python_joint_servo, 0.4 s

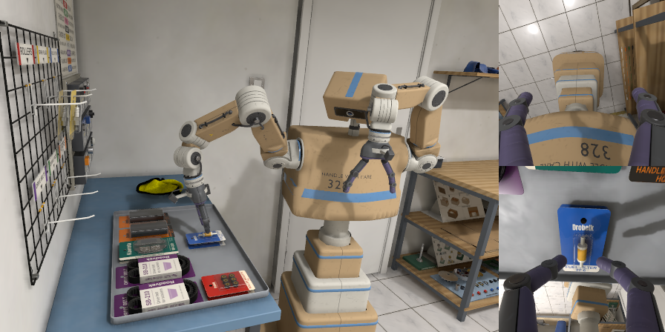R joints 138 20 98 114 57 40 -59, 180 -530 66, -5 24 -97, -98 -22 0, 38, tips 0 -28 146, 0 27 146. L joints 160 -16 -111 81 -49 68 -68, 281 -42 238, 0 0 -100, 0 -100 0, 126, tips 0 75 146, 0 -74 147. Torso joints 384. Base. Camera 1189 -555 566, -95 15 -28, 13 99 7
right.servo_j([2.413, 0.341, 1.715, 1.998, 1.001, 0.695, -1.035])
right.gripper.move(0.038)
right.move_thumb(0.000, -0.028, 0.146)
right.move_index(0.000, 0.027, 0.146)
left.servo_j([2.790, -0.286, -1.938, 1.412, -0.862, 1.189, -1.193])
left.gripper.move(0.126)
left.move_thumb(0.000, 0.075, 0.146)
left.move_index(0.000, -0.074, 0.147)
torso.move(0.384)
base.move(0.000, 0.000, 0.000)

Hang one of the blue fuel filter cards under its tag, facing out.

right.servo_j([2.372, 0.357, 1.745, 2.017, 0.991, 0.640, -1.050])
right.move_thumb(0.000, -0.027, 0.146)
right.move_index(0.000, 0.026, 0.146)
